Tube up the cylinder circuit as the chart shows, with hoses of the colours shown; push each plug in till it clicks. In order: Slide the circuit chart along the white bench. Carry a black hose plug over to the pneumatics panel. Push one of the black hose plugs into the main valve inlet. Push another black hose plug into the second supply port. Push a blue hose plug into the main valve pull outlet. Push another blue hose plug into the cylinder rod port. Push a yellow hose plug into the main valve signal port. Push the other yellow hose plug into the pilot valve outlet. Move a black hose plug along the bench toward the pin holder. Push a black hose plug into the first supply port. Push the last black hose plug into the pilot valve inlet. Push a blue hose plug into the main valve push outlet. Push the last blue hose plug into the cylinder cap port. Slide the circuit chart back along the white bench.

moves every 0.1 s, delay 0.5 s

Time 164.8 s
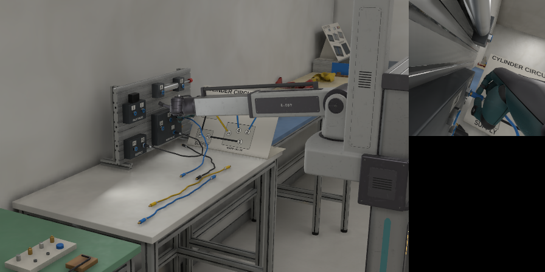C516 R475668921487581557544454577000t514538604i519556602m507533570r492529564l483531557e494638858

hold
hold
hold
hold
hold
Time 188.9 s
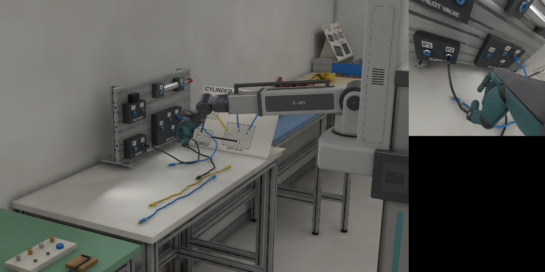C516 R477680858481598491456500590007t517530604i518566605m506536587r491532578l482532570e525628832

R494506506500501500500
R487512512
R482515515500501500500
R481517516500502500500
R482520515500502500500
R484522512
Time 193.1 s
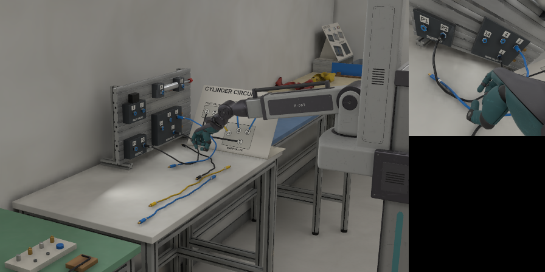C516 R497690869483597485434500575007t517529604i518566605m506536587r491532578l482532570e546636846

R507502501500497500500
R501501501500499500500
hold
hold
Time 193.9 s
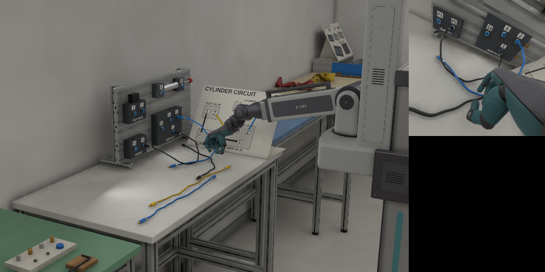C516 R510693871484597481422500563006t517529604i518566605m506536587r491532578l482532570e561640852

R487512500499507498500
R490515500499505499500
R494514501
R498512502
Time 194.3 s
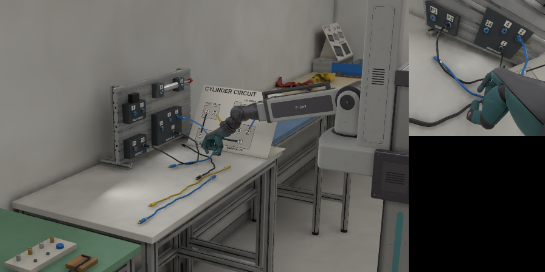C516 R506696871485597481427502569007t517529604i518566605m506536587r491532578l482532570e558641851

R500507501
R500502501
Ri500500501
hold
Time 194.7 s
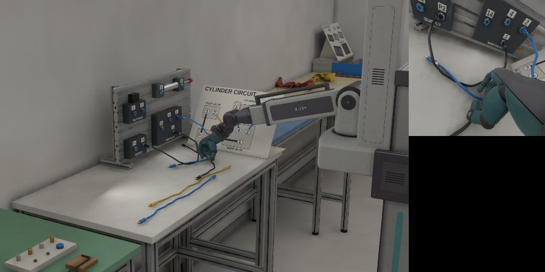C516 R501701870485597480434505575007t517529604i518566605m506536587r491532578l482532570e550644850

hold
Rt501501500i500499500
Rt500505500i500496500
hold
Rt500504500i500496500
Rt500503500i500496499
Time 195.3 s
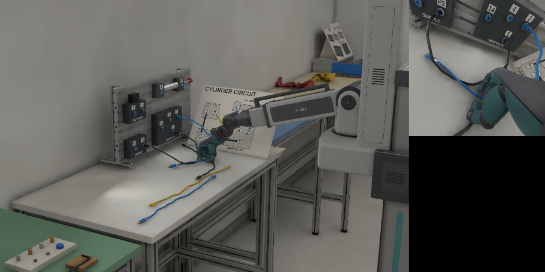C516 R501703871485597480434505575006t517529604i518565605m506536587r491532578l482532570e550647850

Ri501495499
Rt500502500
Rt500503500i501496499
Rt500503500i500496499
Rt500504500i500496499
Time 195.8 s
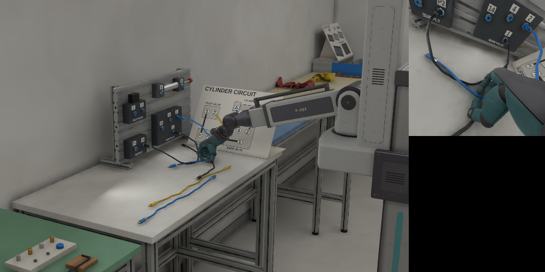C516 R501704871485597480434505575001t517533604i518561604m506536587r491532578l482532570e550647850

Ri500495499
Rt500504499i501495498
Rt501502498i501497497m500500499
Rt501505497i501494496m500499496r500499496l501500497
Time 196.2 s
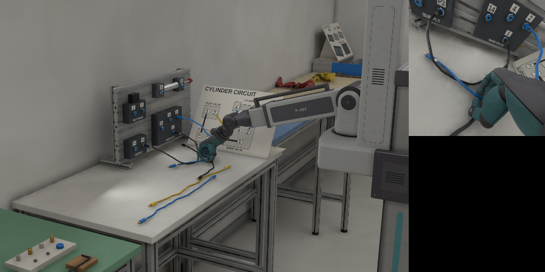C516 R501704871485597480434505575000t517536604i519557603m506536587r491532578l482532570e550647850

Rm500498496l502499496
Rm500498496r500499496
Rm500498496r500499496l502500496
Rm500498496r500499496l501499496
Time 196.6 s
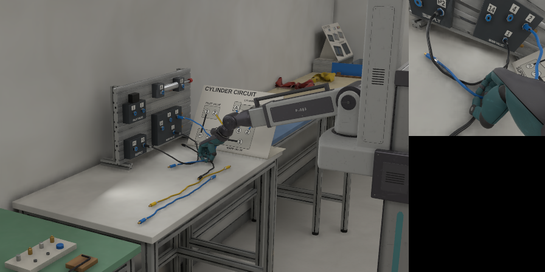C516 R501704871485597480434505575000t517538605i519556604m506536587r491532578l482532570e550647850

Ri501494496m500499496r500499496
R500499501t501506497m500499496r500499496l501499496
R502494502499501499500m500499496r500499496l501500496
R504489505497503497500m500499496r500499496
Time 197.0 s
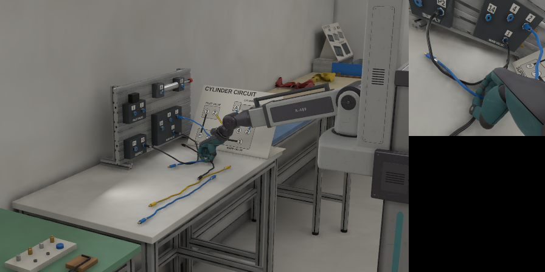C516 R501704871485597480434505575000t517538604i519555604m506535583r492531575l483531567e550647850

R507486509496503497500m501499496r500499496l501500498
R510483513496503497500t501507496i502493495m501499496r500500496l500501498
R513482518496504497500m500500496r500500496
R514481522496504497500l500501499
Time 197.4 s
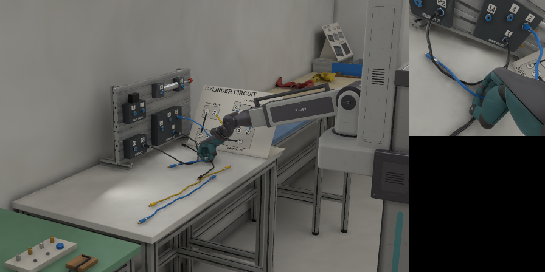C516 R501703871485597480434505575000t517538604i519555604m506533578r492530571l483530562e550647850

R512477520496502498500m500501498r500500497
R508473515495500499500
R504472509495499500500t500508496i499492495m500500499
R501473505495498501500t501509495i500491494
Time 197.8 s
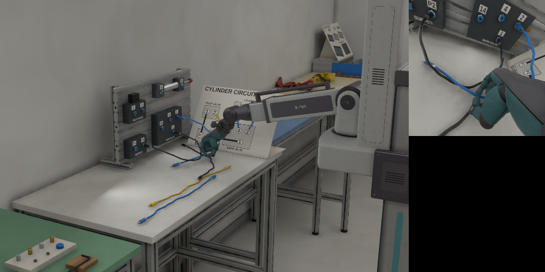C516 R504697874488596476438511578000t518538604i519555604m507532574r492528567l483530558e551641854

R500475503495497501500i501490493
R500477502496497501500t501510494
R500480502497497501500
R500484501497498501500
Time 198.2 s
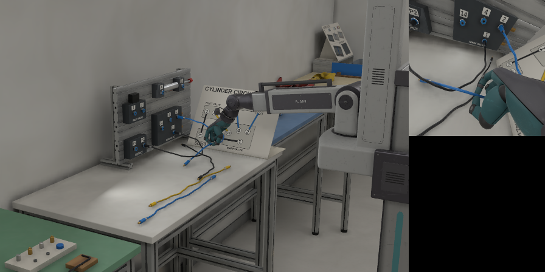C516 R510687882489595470441518579000t518538604i522555604m507533570r492529564l483531557e554631862

R499491501
R499497501499499500500
hold
hold
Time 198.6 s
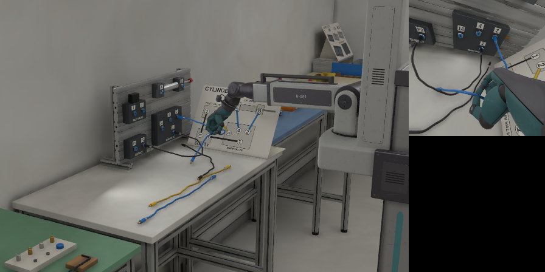C516 R510675883489592463438522575000t518538604i520555603m507532570r492529564l483531557e555622866

hold
hold
hold
R499492500499499501500
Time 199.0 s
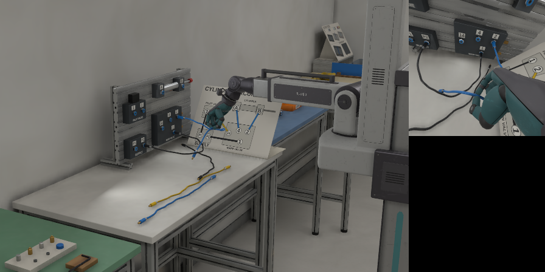C516 R510671883489591461436524573000t518538604i520555603m507532570r492529564l483531557e555619868

R499483499498498502500
R499477497497497503500
R499475494497495503500
R497482483497490502500
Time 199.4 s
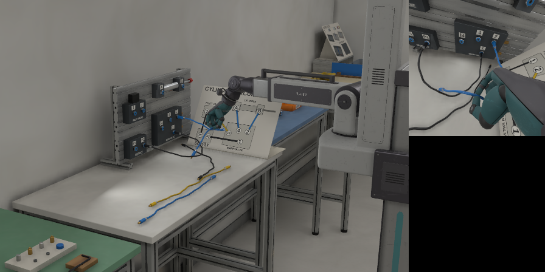C516 R510671883489591461436524573000t518538604i520555603m507532570r492529564l483531557e555619868

R494492473498486501500
R492503469500486501500
R492512469501488501500
R491519473502494501500
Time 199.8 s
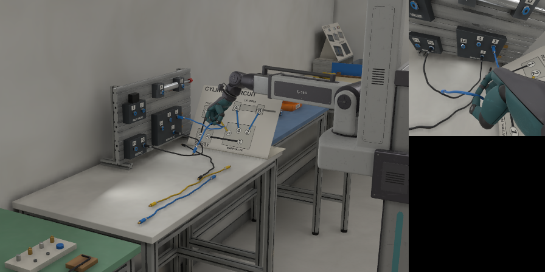C516 R510664882488590458433524571000t518538604i520555603m507532570r492529564l483531557e556614869

R490525478502499502500
R491529483503501502500
R493532488504502502500
R497533495505502501500
